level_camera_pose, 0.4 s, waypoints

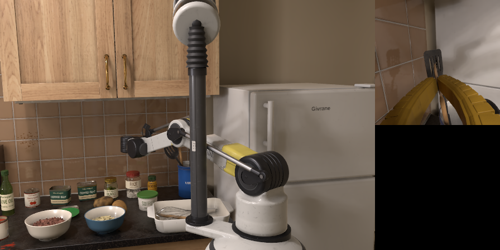R -67 350 1851, 83 5 56, 56 -15 -81, 0. Camera 625, 0 15 99, 100 2 0
R483587713583505556556485419000

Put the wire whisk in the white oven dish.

R483588713582505557557485419000
